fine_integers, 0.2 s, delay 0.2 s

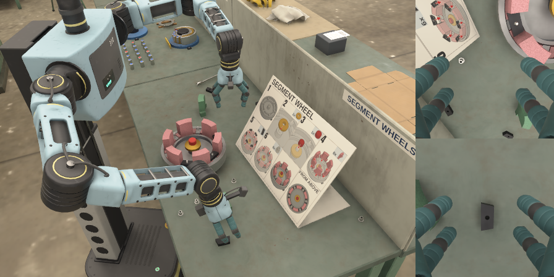R 499 -307 75, 24 10 -97, 38 -92 0, 63, tips 19 -39 131, 19 39 132, -19 39 131, -19 -39 131. L 471 114 206, 0 0 -100, -99 -12 0, 69, tips 19 42 131, 19 -43 131, -19 -42 131, -19 43 131. Base. Camera 591 -900 919, -16 74 -65, 99 15 -7
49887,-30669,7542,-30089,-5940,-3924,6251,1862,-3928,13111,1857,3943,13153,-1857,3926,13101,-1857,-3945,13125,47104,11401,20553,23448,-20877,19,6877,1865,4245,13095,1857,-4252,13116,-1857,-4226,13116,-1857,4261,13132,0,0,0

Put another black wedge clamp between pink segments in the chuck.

50046,-30944,4974,-30153,-5678,-3919,3303,1862,-2621,13010,1857,2566,13057,-1857,2571,13004,-1857,-2480,13029,47101,11414,20550,23445,-20876,19,6852,1865,4223,13096,1857,-4192,13119,-1857,-4271,13115,-1857,4314,13070,6,-10,0
